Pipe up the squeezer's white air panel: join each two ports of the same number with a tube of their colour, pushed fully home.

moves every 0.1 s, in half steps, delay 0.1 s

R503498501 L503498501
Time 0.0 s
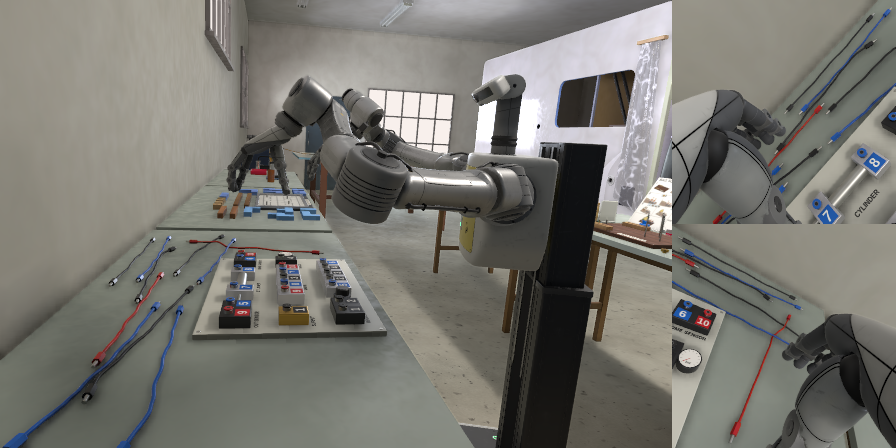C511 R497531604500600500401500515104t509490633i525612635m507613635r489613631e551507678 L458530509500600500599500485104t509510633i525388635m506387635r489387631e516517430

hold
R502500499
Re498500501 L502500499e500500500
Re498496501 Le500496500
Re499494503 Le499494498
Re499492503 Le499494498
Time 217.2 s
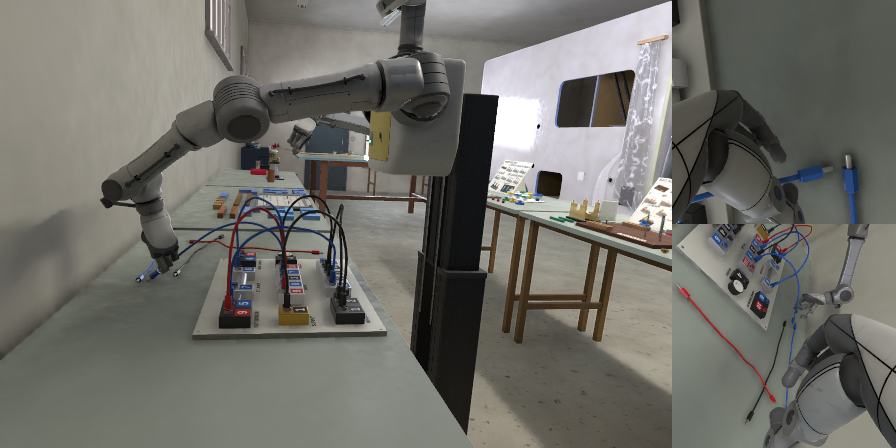C511 R461517680458591505489500401013t516530622i518571624m507547580r489543571e563490705 L390585525479577560438442553012t516469622i518429623m506453580r489456571e453489477

L504500498
hold
hold
hold
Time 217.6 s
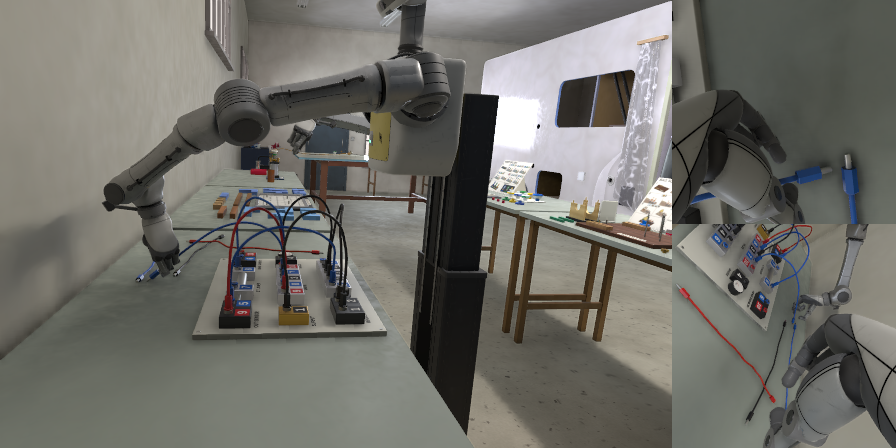C511 R461517680458591505489500401013t516530622i518571624m507547580r489543571e563490705 L390587525479578559439442553012t516469622i518429623m506453580r489456571e453490478

hold
R504496494
hold
hold
hold
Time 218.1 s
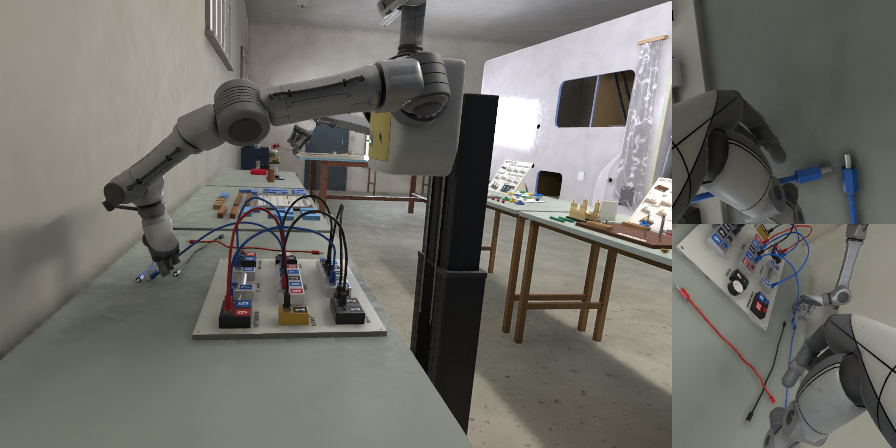C511 R461517679458591505489500401013t516530622i518571624m507547580r489543571e563490705 L390587525478577559439442553012t516469622i518429623m506453580r489456571e453490478

L503502505503502496500
L501508511504502494500
L505510513504502494500
L505508511t500499500i500501500
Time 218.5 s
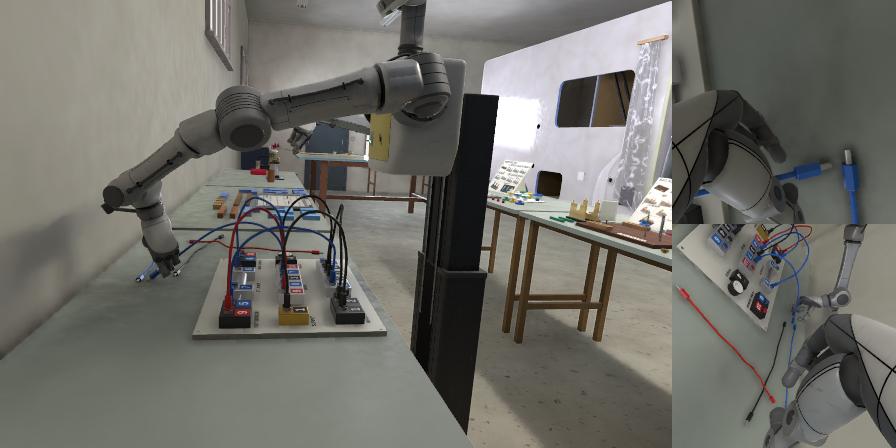C511 R461517679458591505489500401013t516530622i518571624m507547580r489543571e563490705 L390588527482577561437443553012t516469622i518429623m506453580r489456571e454492481

L505508509t500500501
L505506506t500494499i500506498m500500499r500500499
Lt500499500i500501500m500500501r500501500
Lt500498500i500502500m500500501r500500501
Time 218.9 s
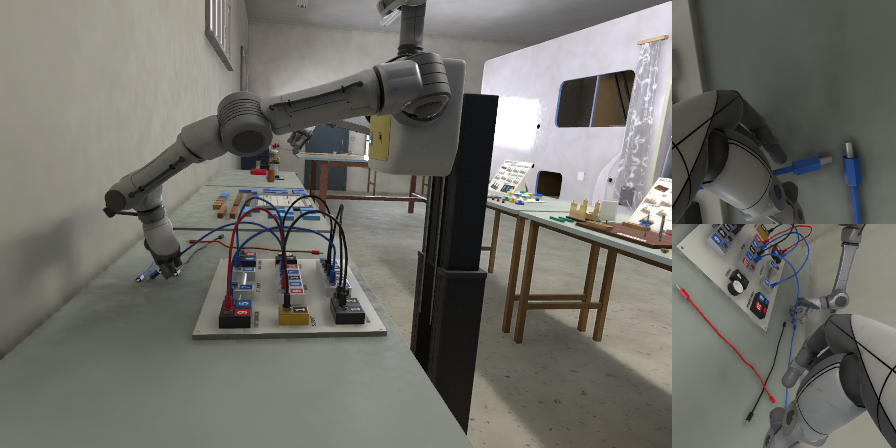C511 R461517679458591505489500401013t516530622i518571624m507547580r489543571e563490705 L391590529482577561437443553008t517467622i518432623m506453579r489456571e454495483

L502498499t501490497i502509496m500499499r500500498
Lt500499500i500501500m500499500r500499500
Lt500498501i500502502
Lt500499502i499501503r500500501
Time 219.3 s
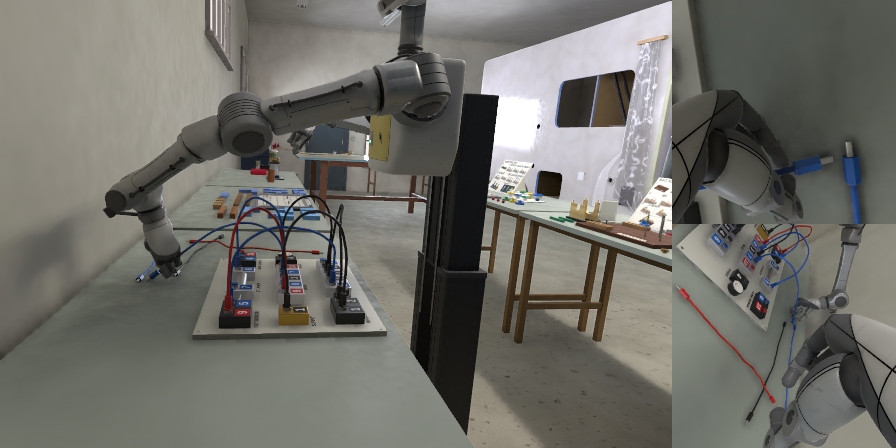C511 R461517679458591505489500401013t516530622i518571624m507547580r489543571e563490705 L391590529482577561437443553002t518462621i519435622m506453579r489456570e454495484

Li500504501m500500501
Lt501495500i501506500
Lt501495500i501506500
Lt501495500i501506499
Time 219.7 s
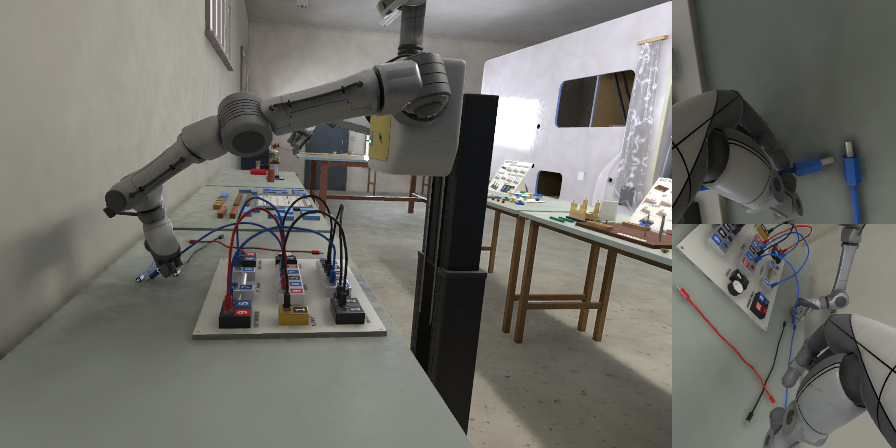C511 R461517679458591505489500401013t516530622i518571624m507547580r489543571e563490705 L391590529482577561437443553000t518459622i519439625m507453580r489456571e454495484

Lt501494500i501507499
Lt500496498i500505497
Lt502486494i503515492m500500498r500500498
Lt503476488i505523485m500500496r500500497
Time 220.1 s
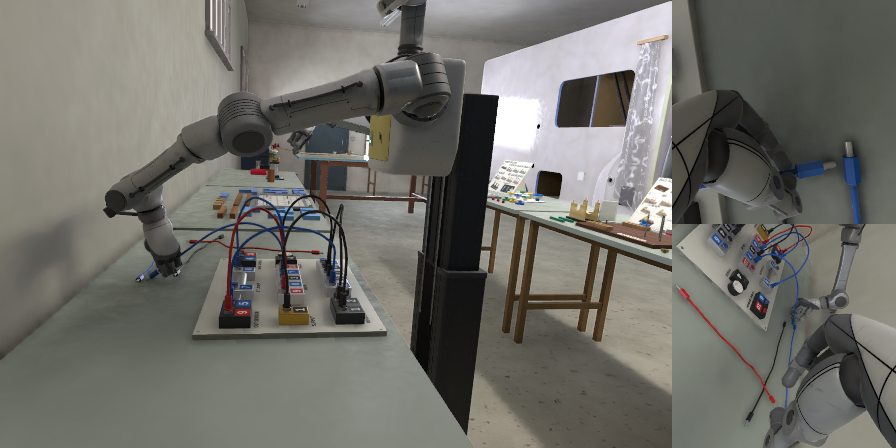C511 R461517679458591505489500401013t516530622i518571624m507547580r489543571e563490705 L391590529482577561437443553000t518458623i519440625m507453580r489456571e454495484

Lt504473486i504527482r500500497
Lt503474486m500500497r500500497
Lt503474486m500500497r500500497
Lt503474487i505523484m500500497r500500497
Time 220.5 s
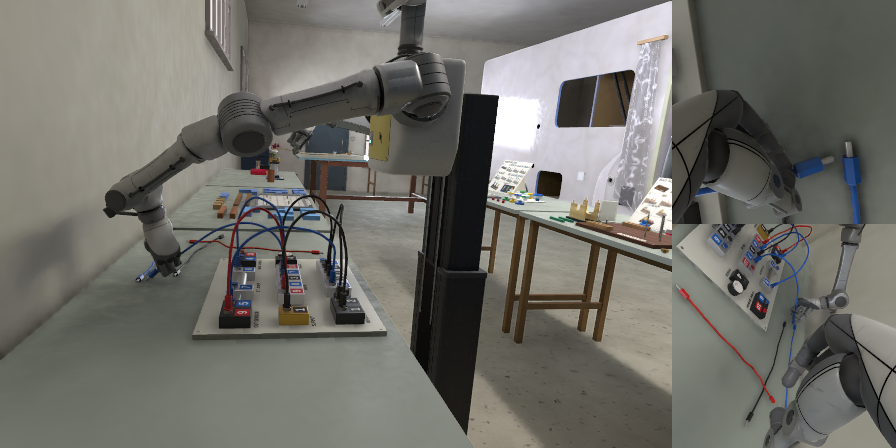C511 R461517679458591505489500401013t516530622i518571624m507547580r489543571e563490705 L391590529482577561437443553000t518457622i520444624m507453575r489456567e454495484

Lt503474487m500500497r500499497
Lt503474487m500500497r500499497
Lt503474487m500500497r500499497
Lt503474487m500500497r500499497
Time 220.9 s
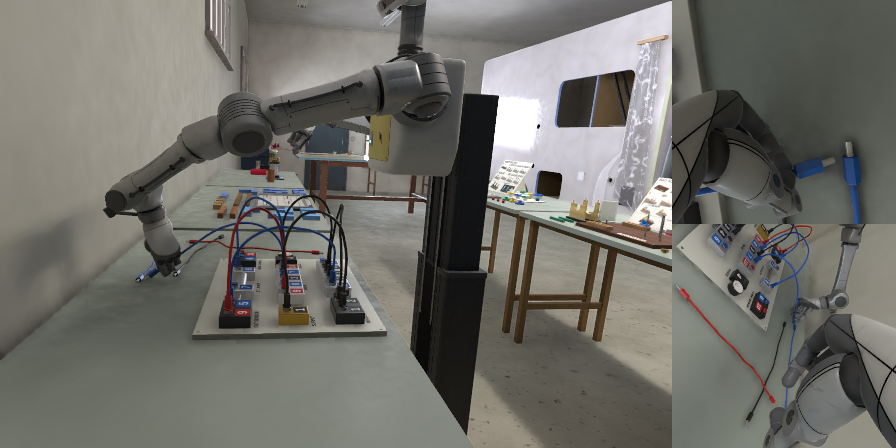C511 R461517679458591505489500401013t516530622i518571624m507547580r489543571e563490705 L391590529482577561437443553000t518457622i520444624m507453572r489455563e454495484

Lt503474487m500499497
Lt503474487r500499499
Lt503474487r500499499
Lt503474487
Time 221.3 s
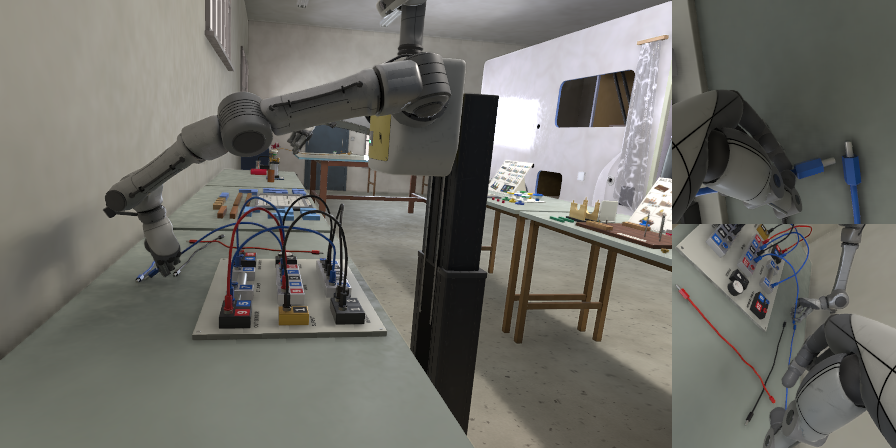C511 R461517679458591505489500401013t516530622i518571624m507547580r489543571e563490705 L391590529482577561437443553000t518457622i520444624m507452568r489454560e454495484

Lt503474487
Lt503474487
L504496498500502500500t503474487
L505482493t503474487
L509464487498502496500t503474487
L523450479495504491500t503474487
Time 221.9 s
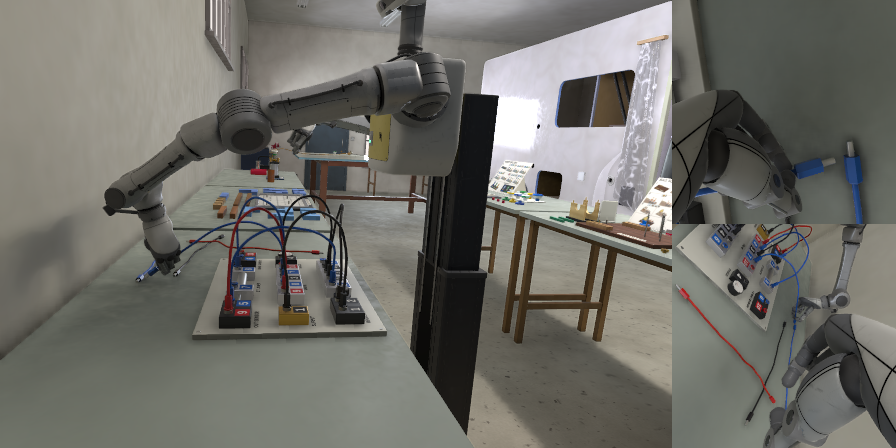C511 R461517679458591505489500401013t516530622i518571624m507547580r489543571e563490705 L391588529483577561437444554000t518457622i520444624m507452568r489454560e454494483

L541442475493510486500t503474487
L563440475489516479500t503474487e493438481
L581442475487520471500t503474487e493442490
L591448476487522466500t503474487
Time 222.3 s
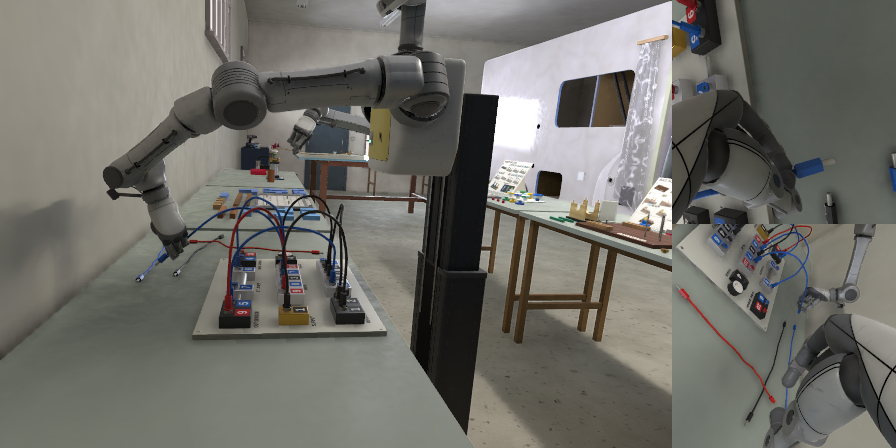C511 R461517679458591505489500401013t516530622i518571624m507547580r489543571e563490705 L401576524498582557436455562000t518457622i520444624m507452568r489454560e452482477

L592452474490520462500t503474487
L592456465494516458500t503474487
L589458455499512453500t503474487
L581460443505506453500t503474487
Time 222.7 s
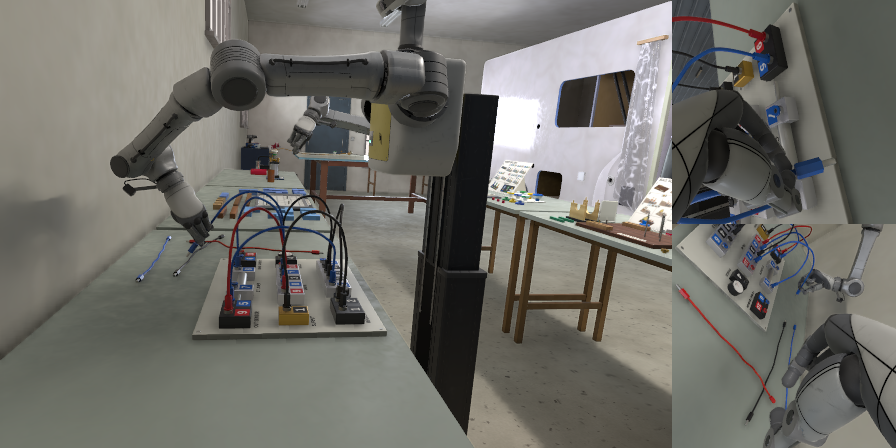C511 R461517679458591505489500401013t516530622i518571624m507547580r489543571e563490705 L422566517527582550435477573000t518457622i520444624m507452568r489454560e452473472

L574462434511498454500t503474487
L569470432516492456500t503474487
L564484436518490460500t503474487e520530452
L557508453516490470500t503474487e516536465
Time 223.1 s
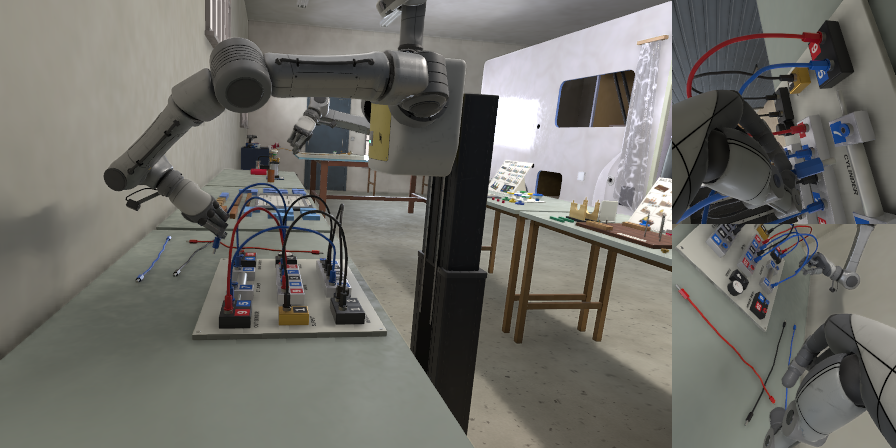C511 R461517679458591505489500401013t516530622i518571624m507547580r489543571e563490705 L437558504549565558429493570000t518457622i520444624m507452568r489454560e456474461

L549532473514490479500t503474487
L534546487510494488500t503474487
L517548494505498493500t503474487
L508542498t503474487
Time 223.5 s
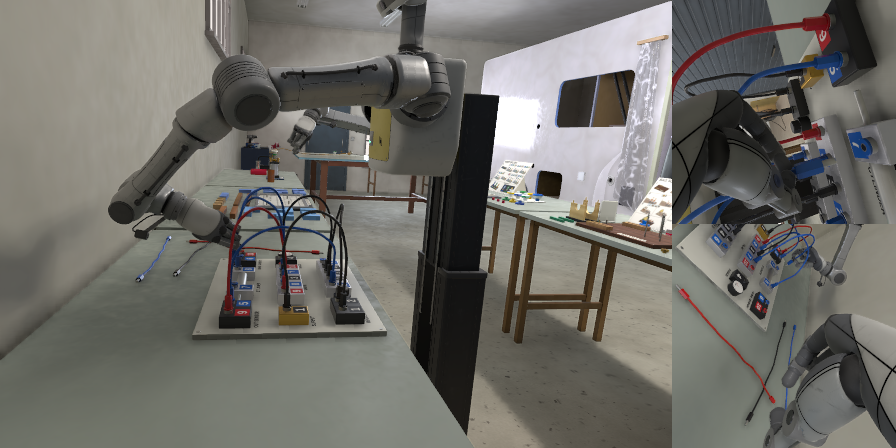C511 R461517679458591505489500401013t516530622i518571624m507547580r489543571e563490705 L446565499554553566424497565000t518457622i520444624m507452568r489454560e460482455

L504532498t503474487
L504516498t503474487
Lt503474487
Lt503474487
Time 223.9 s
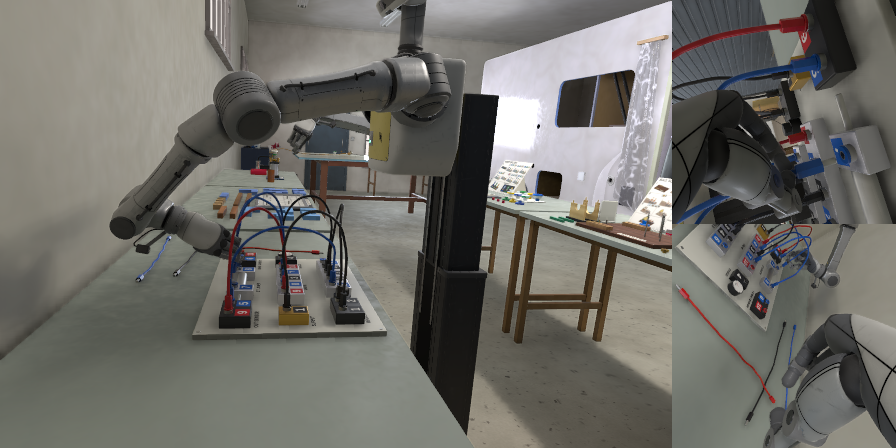C511 R461517679458591505489500401013t516530622i518571624m507547580r489543571e563490705 L446571499555552566424497565000t518457622i520444624m507452568r489454560e460488457

Lt503474487
Lt503474487
Lt503474487
L501500497501500497500t503474487
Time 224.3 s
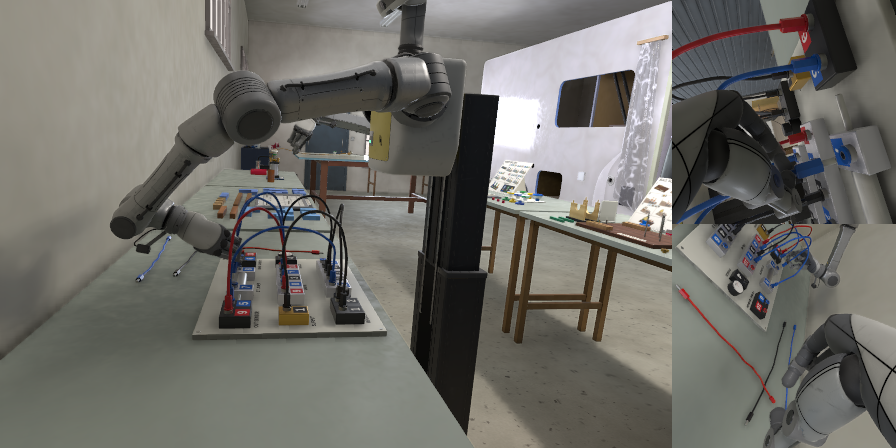C511 R461517679458591505489500401013t516530622i518571624m507547580r489543571e563490705 L446571499554552566424497565000t518457622i520444624m507452568r489454560e460488457

L500506496503500487500t503474487
L499510498504500485500t503474487
L500508500502500490500t503474487
L502506499t503474487
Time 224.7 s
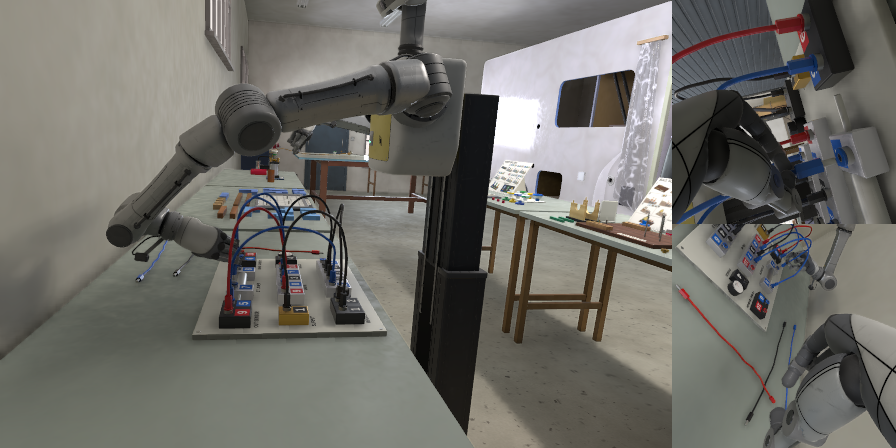C511 R461517679458591505489500401013t516530622i518571624m507547580r489543571e563490705 L446572499558547567424502565000t518457622i520444624m507452568r489454560e460493460

L505506497t503474487
L505506497t503474487
L504506498t503474487
L502504499t503474487
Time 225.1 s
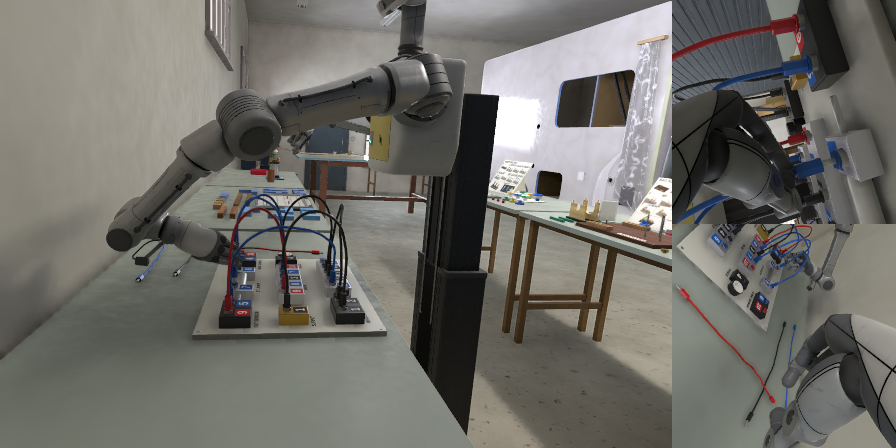C511 R461517679458591505489500401013t516530622i518571624m507547580r489543571e563490705 L446574499559546567424503565000t518457622i520444624m507452568r489454560e460495461

L502502499t503474487
Lt503474487
Lt503474487
Lt503474487
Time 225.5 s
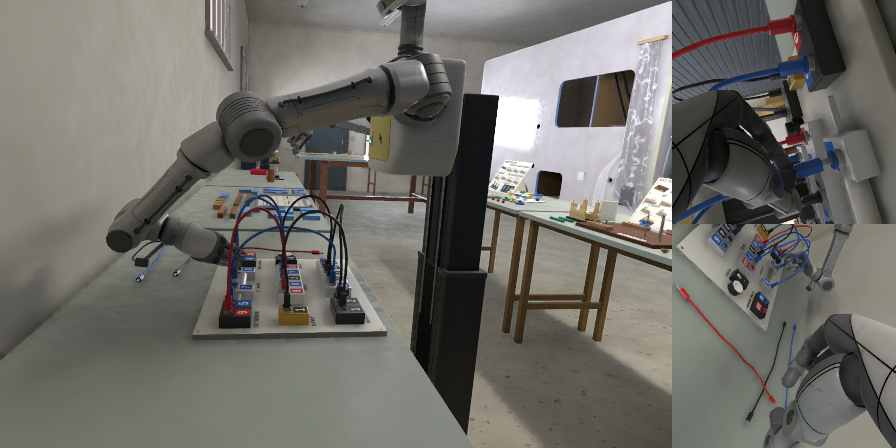C511 R461517679458591505489500401013t516530622i518571624m507547580r489543571e563490705 L446574499559546566424503565000t518457622i520444624m507452568r489454560e460496462

L504500498t503474487
L504506498t503474487
L502512499t503474487
L502514499t503474487
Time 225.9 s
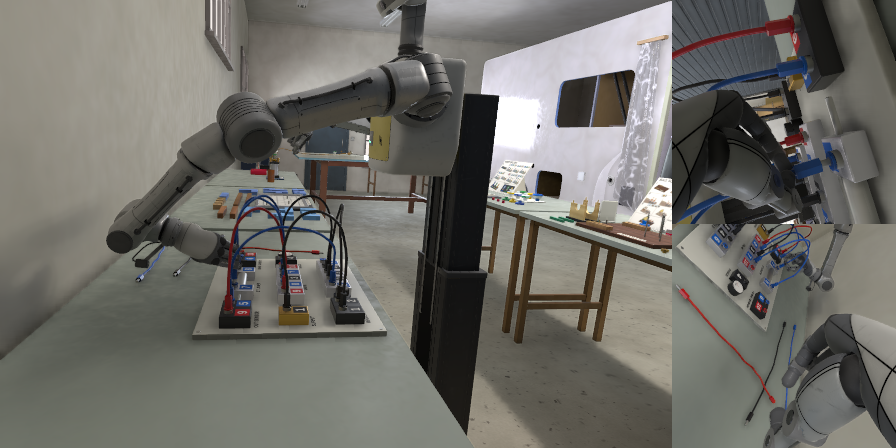C511 R461517679458591505489500401013t516530622i518571624m507547580r489543571e563490705 L446575499559546566424503565000t518457622i520444624m507452568r489454560e460497462

L504516498t503474487
L504516498t503474487
L504514500t503474487
Lt503474487
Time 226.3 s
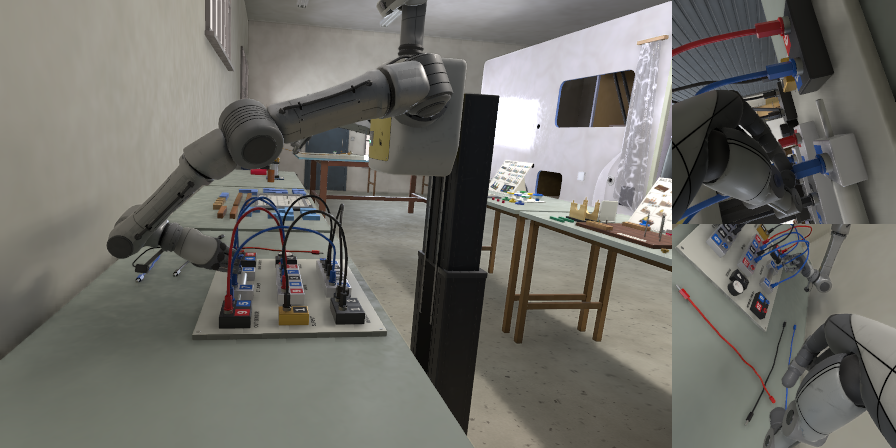C511 R461517679458591505489500401013t516530622i518571624m507547580r489543571e563490705 L446577499559546566424503565000t518457622i520444623m507452568r489454560e460500464

L502510499t503474487
Lt503474487
Lt503474487
L502506499t503474487
L502498499t503474487
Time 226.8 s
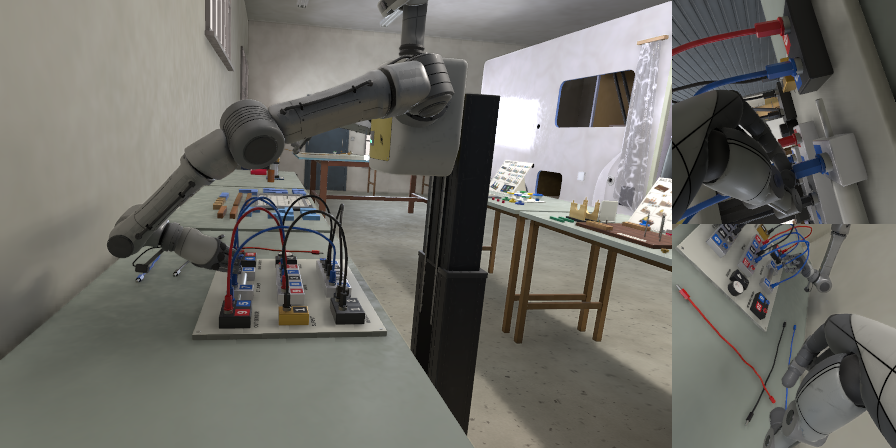C511 R462517679458591505489500401013t516530622i518571624m507547580r489543571e563490705 L446577499559546566424503565000t518457622i520444623m507452568r489454560e460500464

L502494499t503476488i505521485r500500501
Lt501487494i502510492m500501503r500501504
L504496500t499504499i499494499m500501508r500503507
Lt498512500i498486500r500501506
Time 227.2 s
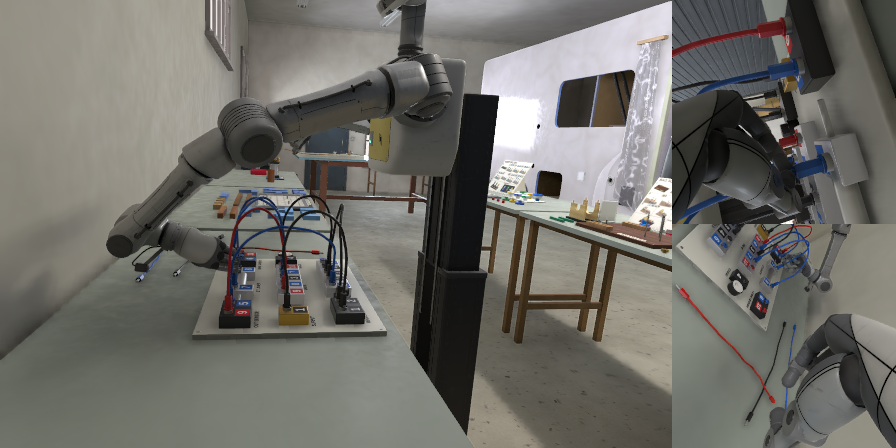C511 R461517679458591505489500401013t516530622i518571624m507547580r489543571e563490705 L446577499559547566424503565000t518457622i520443623m507452569r489454561e460499463

Lt498514501i498486501r500501506
Lt498510501m500500502r500501505
Lt500503500i500498500m500500502
Lm500500504
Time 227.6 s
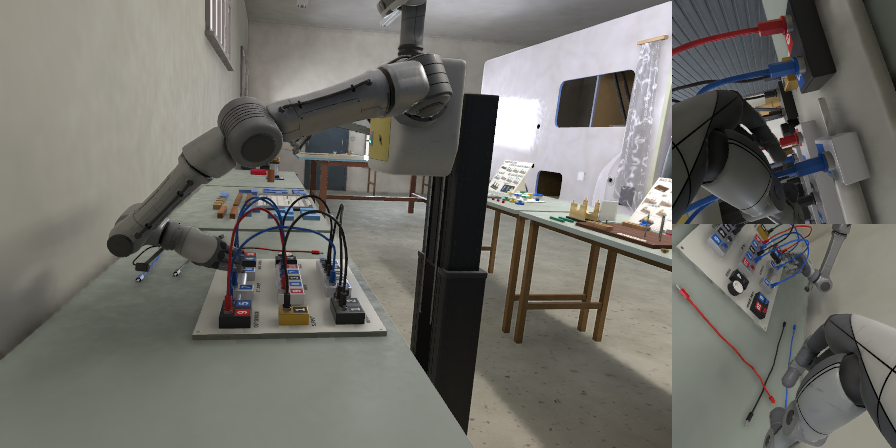C511 R461517679458591505489500401013t516530622i518571624m507547580r489543571e563490705 L446577499559546566424503565013t516470622i518429624m507453576r489456570e460499463

R506500490500498500500 L498494492t500499500i500501500
R513504473499496498500 L486482478501498502500
R520516456499496494500 L476464465499492503500
R524538441499500485500 L470440455494482505500
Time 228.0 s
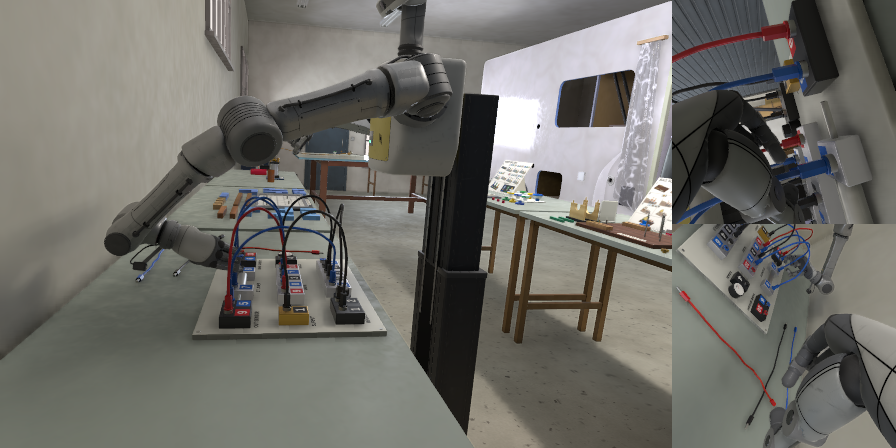C511 R462518677459591504490500400013t516530622i518571624m507547580r489543571e563491705 L444575497558547567424502565013t516470622i518429624m507453580r489457571e460498463

R526558431498504474500 L474418453488468508500e510422435
R529576425497506468500 L487396462483450511500
R530588422494510462500 L504386473477438512500
R531594419494512461500 L520390478473432509500
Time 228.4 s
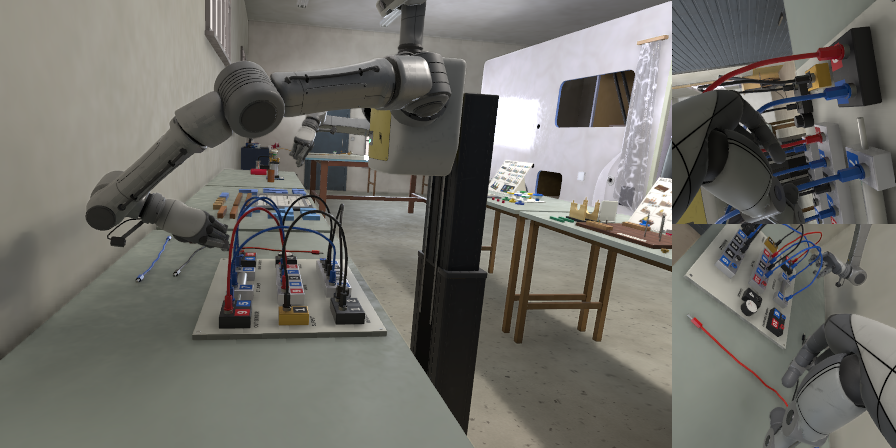C511 R467530663475597504488501401013t516530622i518571624m507547580r489543571e561488706 L438559488538556574410502545012t516470622i518429624m507453580r489457571e464481447

R532598421491514460500 L534402478473430505500
R528600423491514460500 L548418467476430501500e612404403
R526600422491512460500e420538505 L557432453477432498500e625414415
R524600423488512459500e423570494 L566444440478430496500e638428423
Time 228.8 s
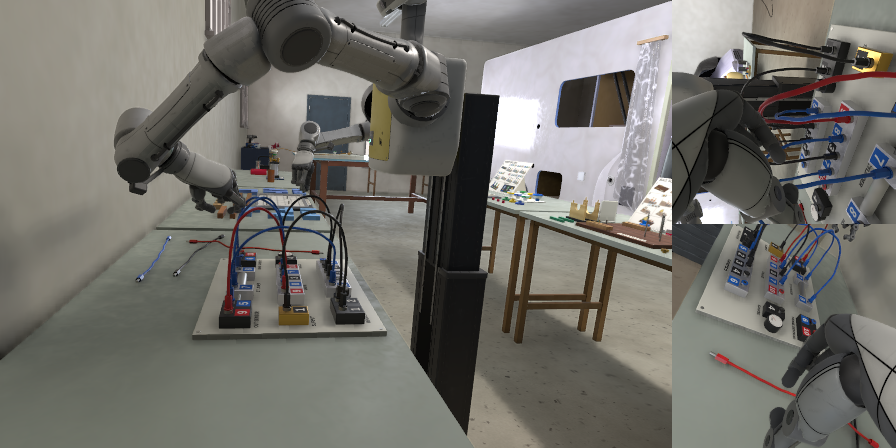C511 R475552646506600499479500402013t516530622i518571624m507547580r489543571e548486709 L442539483497572569400501495012t516470622i518429624m507453580r489457571e485457423

R523598421488510459500e432596481 L575452431479430493500
R521592422488506459500 L582460423481430489500e660466444
R516582425489498461500 L585466415482430487500e664486456
R505564430491488464500 L585472408483432484500
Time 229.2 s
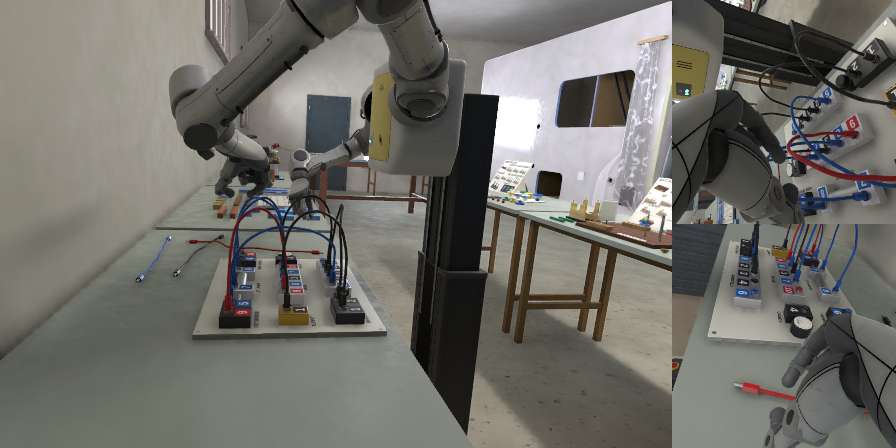C511 R481573628536593490473501404013t516530622i518571624m507547580r489543571e533505705 L456529468469583546416500445012t516470622i518429624m507453580r489457571e518444408

R496550439492480471500 L585478406486432480500
R494548458495482480500 L583482407489432479500
R498546474498488487500 L582484409492430479500
R501538488499494494500 L579484413494430479500
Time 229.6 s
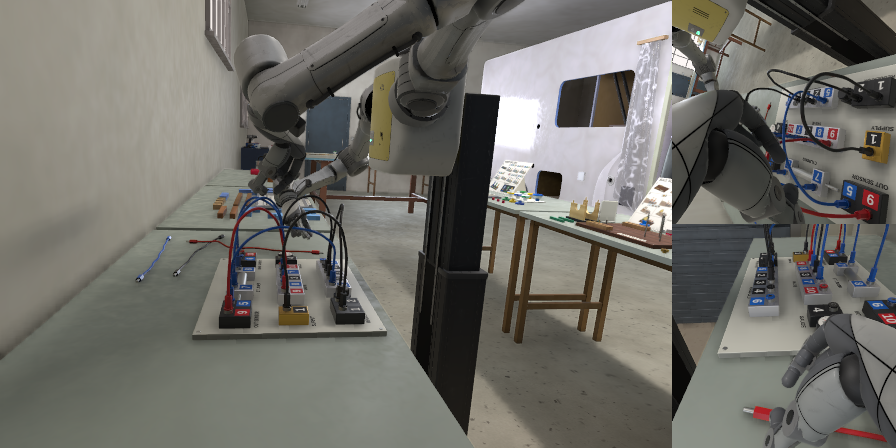C511 R482585616557581491484500401013t516530622i518571624m507547580r489543571e518523695 L473525446464591518455500411012t516470622i518429624m507453580r489457571e553443405

R503526496 L574486420495432478500
R503514501 L564488427497432477500
L557492435502430477500
R499500503 L549494442505430479500
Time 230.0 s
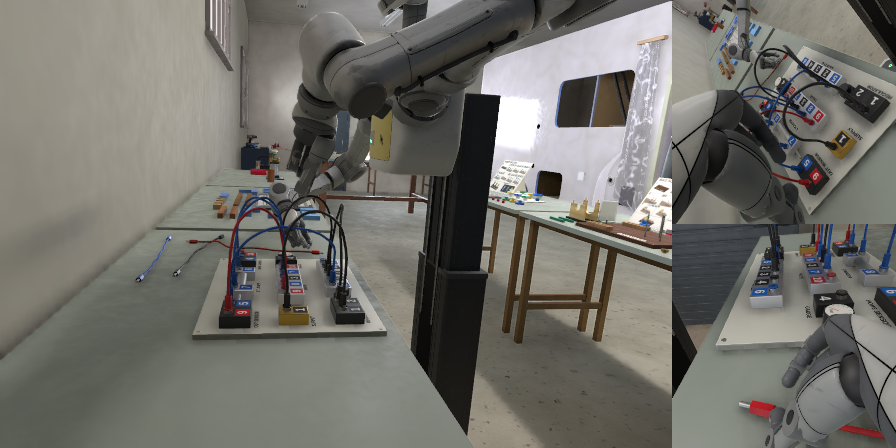C511 R482591614560579492487500401013t516530622i518571624m507547580r489543571e516528692 L489522427475597498506500400012t516470622i518429624m507453580r489457571e579444410

L542496450506432481500
L533496463507438483500e541494524
L527498473509444487500e533496521
L520500481508452489500e524494517
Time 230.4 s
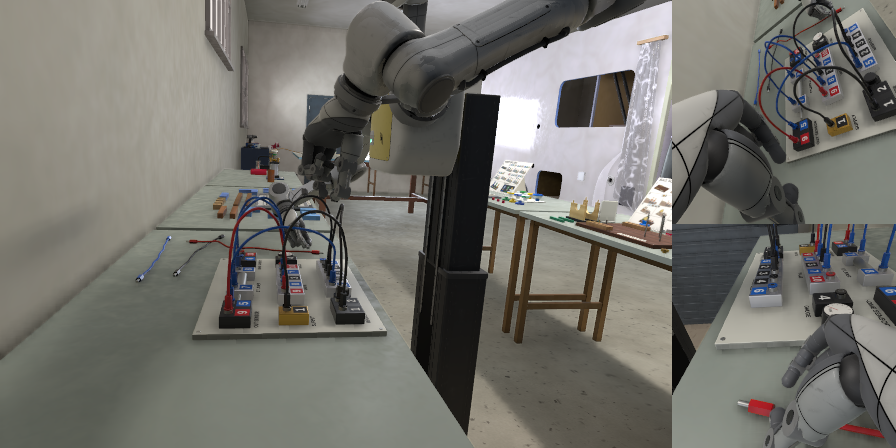C511 R482592614560580492487500401013t516530622i518571624m507547580r489543571e516528692 L499521416491599495554500416012t516470622i518429624m507453580r489457571e590442416

L512502489507460492500
L509502495506466495500
L505500497504476496500
L504498500502488499500
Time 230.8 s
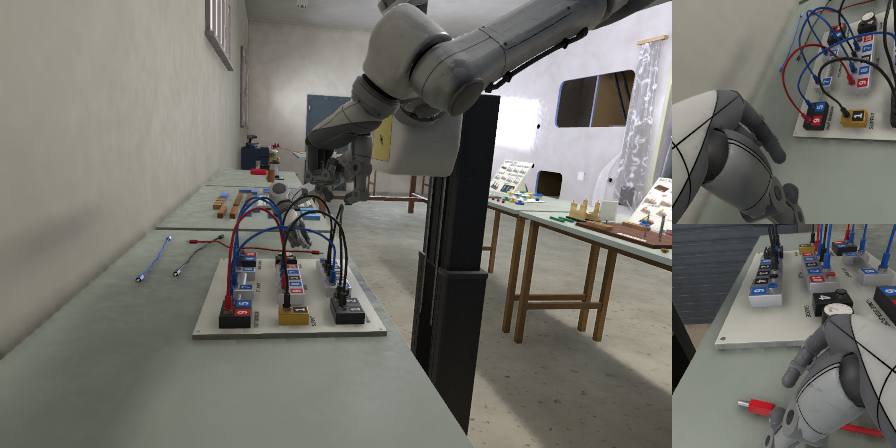C511 R482592614560580492487500401013t516530622i518571624m507547580r489543571e516528692 L502522413499600499578500437012t516470622i518429624m507453580r489457571e595440419

hold
hold
hold
hold
hold
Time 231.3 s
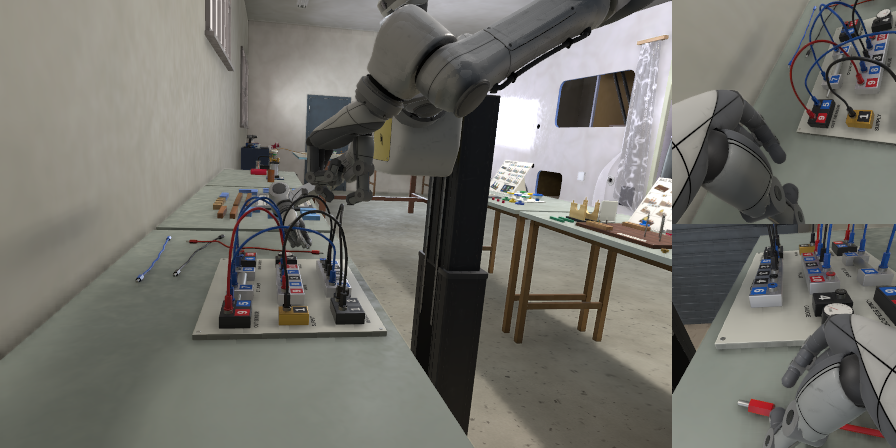C511 R482592614560580492487500401013t516530622i518571624m507547580r489543571e516528692 L502522413500600500581500441012t516470622i518429624m507453580r489457571e595440420

R502500504 L502500504
hold
L502498504
hold
R501500502
R501502502
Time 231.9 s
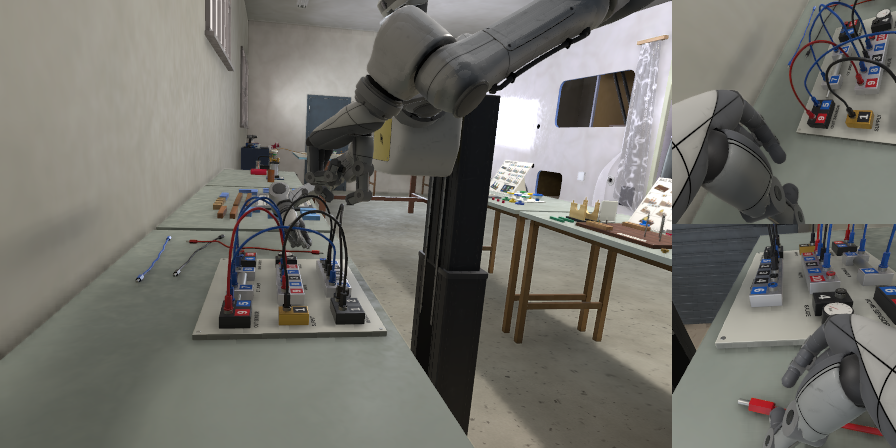C511 R482592614560580492487500401013t516530622i518571624m507547580r489543571e516528692 L502522413500600500581500441012t516470622i518429624m507453580r489457571e595440420

R501510502
R503518501501500502500
R504520503
R504518503t500502500i500497500
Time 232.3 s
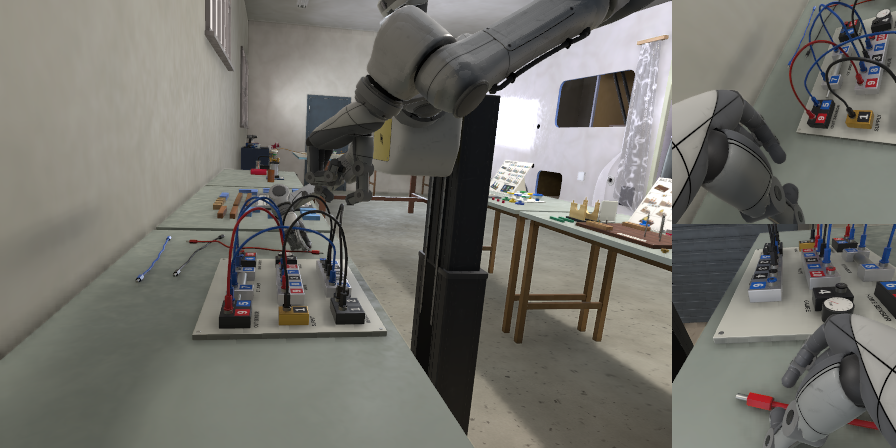C511 R482595614559580492487500401013t516530622i518571624m507547580r489543571e516529691 L502522413500600500581500441012t516470622i518429624m507453580r489457571e595440420

R504514503i500498499
R503510501t501509498i502491497m500500498r500500498
Rt500501500i500498500m499500500r500500501
R501502502t500504499i500496499r499500500
